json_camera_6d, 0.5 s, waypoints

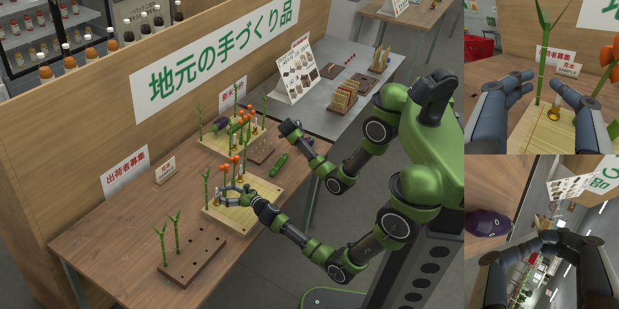R 351 -136 2092, 32 -34 88, -28 -92 -26, 0, tips 0 -7 129, 12 7 131, -12 5 129. L -45 166 1711, -96 -15 23, 27 -63 73, 24, tips 0 21 146, 12 -20 146, -12 -20 147. Base. Camera 1372, 3 -77 -64
{"right": {"position": [0.351, -0.136, 2.092], "rotation": [-0.904, 0.166, 0.394, -0.282, -0.924, -0.258], "gripper": 0.000, "thumb": [0.000, -0.007, 0.129], "index": [0.012, 0.007, 0.131], "middle": [-0.012, 0.005, 0.129]}, "left": {"position": [-0.045, 0.166, 1.711], "rotation": [-0.039, -0.767, -0.641, 0.271, -0.625, 0.732], "gripper": 0.024, "thumb": [0.000, 0.021, 0.146], "index": [0.012, -0.020, 0.146], "middle": [-0.012, -0.020, 0.147]}, "base": [0.000, 0.000, 0.000]}

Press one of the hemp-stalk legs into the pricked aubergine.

{"right": {"position": [0.381, -0.162, 2.098], "rotation": [-0.260, 0.788, 0.558, -0.953, -0.302, -0.017], "gripper": 0.000, "thumb": [0.000, -0.004, 0.128], "index": [0.012, 0.003, 0.129], "middle": [-0.012, 0.004, 0.129]}, "left": {"position": [-0.046, 0.165, 1.711], "rotation": [-0.039, -0.767, -0.641, 0.271, -0.625, 0.732], "gripper": 0.025, "thumb": [0.000, 0.022, 0.146], "index": [0.012, -0.020, 0.146], "middle": [-0.012, -0.021, 0.147]}, "base": [0.000, 0.000, 0.000]}
